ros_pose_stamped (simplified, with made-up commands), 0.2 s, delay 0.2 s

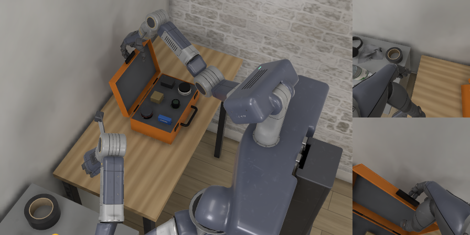R 679 -432 1078, -6 0 -100, 100 0 -6, 63, tips 15 7 125, 24 86 126, 7 85 125, -10 41 66, -21 39 60. L 499 81 1139, -3 -59 -81, -76 -52 40, 96, tips 15 12 123, 21 -106 124, 4 -106 125, -13 -107 122, -28 -104 102. Base. Camera -43 728 2324, 27 -58 -77, -90 -43 1
right_pose: {position: {x: 0.6791, y: -0.4318, z: 1.0785}, orientation: {x: -0.707, y: -0.707, z: 0.022, w: 0.021}}
right_gripper: {position: 0.0631}
right_thumb: {thumb_x: 0.0148, thumb_y: 0.0071, thumb_z: 0.1246}
right_index: {index_x: 0.0239, index_y: 0.0858, index_z: 0.1255}
right_middle: {middle_x: 0.0066, middle_y: 0.0846, middle_z: 0.1255}
right_ring: {ring_x: -0.0097, ring_y: 0.0406, ring_z: 0.0658}
right_little: {little_x: -0.0215, little_y: 0.0389, little_z: 0.0596}
left_pose: {position: {x: 0.4987, y: 0.0810, z: 1.1392}, orientation: {x: 0.863, y: -0.399, z: 0.116, w: 0.286}}
left_gripper: {position: 0.0960}
left_thumb: {thumb_x: 0.0150, thumb_y: 0.0120, thumb_z: 0.1231}
left_index: {index_x: 0.0211, index_y: -0.1056, index_z: 0.1242}
left_middle: {middle_x: 0.0040, middle_y: -0.1062, middle_z: 0.1253}
left_ring: {ring_x: -0.0126, ring_y: -0.1069, ring_z: 0.1215}
left_little: {little_x: -0.0282, little_y: -0.1044, little_z: 0.1022}
base: {forward: 0.0000, left: 0.0000, turn_left: 0.000}

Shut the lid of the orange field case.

right_pose: {position: {x: 0.6403, y: -0.4328, z: 1.0864}, orientation: {x: -0.707, y: -0.706, z: 0.030, w: 0.026}}
right_gripper: {position: 0.0530}
right_thumb: {thumb_x: 0.0153, thumb_y: 0.0119, thumb_z: 0.1246}
right_index: {index_x: 0.0234, index_y: 0.0831, index_z: 0.1255}
right_middle: {middle_x: 0.0066, middle_y: 0.0818, middle_z: 0.1249}
right_little: {little_x: -0.0206, little_y: 0.0391, little_z: 0.0593}
left_pose: {position: {x: 0.4983, y: 0.0811, z: 1.1394}, orientation: {x: 0.863, y: -0.400, z: 0.116, w: 0.286}}
